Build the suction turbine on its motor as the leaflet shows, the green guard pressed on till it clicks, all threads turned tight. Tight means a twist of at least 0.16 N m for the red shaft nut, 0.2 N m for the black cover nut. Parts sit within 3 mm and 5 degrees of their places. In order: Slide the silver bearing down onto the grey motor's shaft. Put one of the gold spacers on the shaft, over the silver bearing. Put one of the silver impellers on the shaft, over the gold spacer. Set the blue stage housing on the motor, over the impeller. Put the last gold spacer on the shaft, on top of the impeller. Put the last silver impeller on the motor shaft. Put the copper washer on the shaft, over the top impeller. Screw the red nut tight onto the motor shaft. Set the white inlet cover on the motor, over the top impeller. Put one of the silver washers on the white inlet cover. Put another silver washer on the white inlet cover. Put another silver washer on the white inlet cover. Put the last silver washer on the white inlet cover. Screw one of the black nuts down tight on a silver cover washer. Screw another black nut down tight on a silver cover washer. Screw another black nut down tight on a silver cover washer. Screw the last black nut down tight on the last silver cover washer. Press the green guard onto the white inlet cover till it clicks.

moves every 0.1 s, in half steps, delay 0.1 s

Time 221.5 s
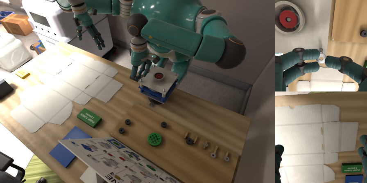C550 R438615421500600499583499444126t500425646i512574647m488574647e403591478 L498631371501600502445502416007t500514630i512490631m488490631e568588349

L500510500
L500516500
L500518500
L500514500
L502510500e502494502
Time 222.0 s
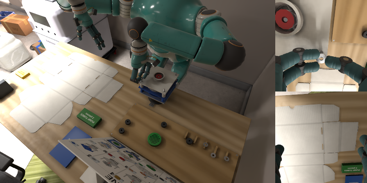C550 R438615421500600499583499444126t500425646i512574647m488574647e403591478 L498635371501600502445502416007t500514630i512490631m488490631e568590349

L502508500e504498499
L500506500e502500500
Le500500500
hold
hold
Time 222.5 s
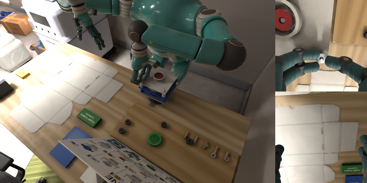C550 R438615421500600499583499444126t500425646i512574647m488574647e403591479 L498636371501600502445502416007t500514630i512490631m488490631e568590349

hold
L500506500
L500510500
L500510500
L500508500i500502499m500502499
Lt500499500i500501500m500501500
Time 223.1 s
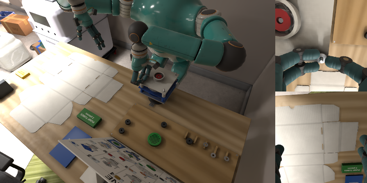C550 R438615421500600499583499444126t500425646i512574647m488574647e403591479 L498638371501600502445502416007t500514630i512490631m488490631e568590348

Lt500501500i500499500m500499500
Lt500503500i500498500m500498500
Lt500504500i500496500m500496500
Lt500509500i500489500m500489500
Lt500506500
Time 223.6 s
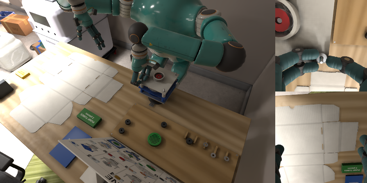C550 R438615421500600499583499444126t500425646i512574647m488574647e403591479 L498638371501600502445502416011t500517630i512488631m488489631e568591348

hold
hold
Li500499500
hold
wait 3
L500482500500498498500t500498499i500501499m500501499
